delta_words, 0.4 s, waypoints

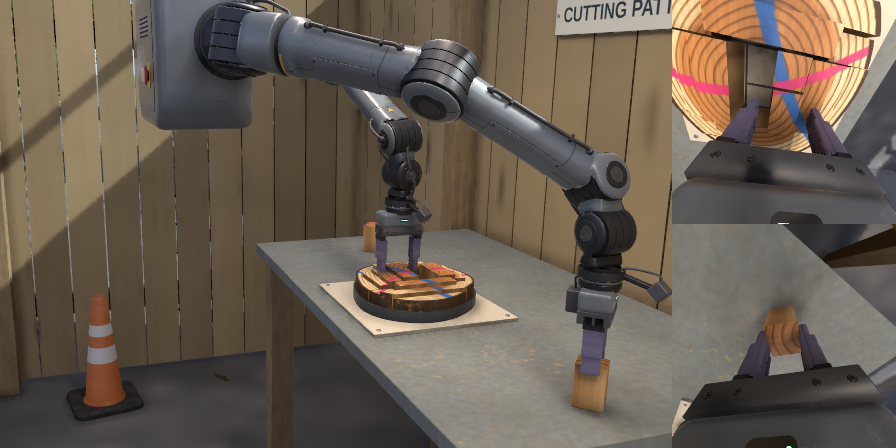R 408 445 1050, 0 100 0, -45 0 -90, 41. L 143 433 1555, -2 100 -1, -94 -2 -34, 68. Base. Camera 520, 0 21 98, 100 -1 0

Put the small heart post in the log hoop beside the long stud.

R left 11 up 62 away 27 ccw 2 close 8 L left 1 up 34 away 15 ccw 4 B500500500
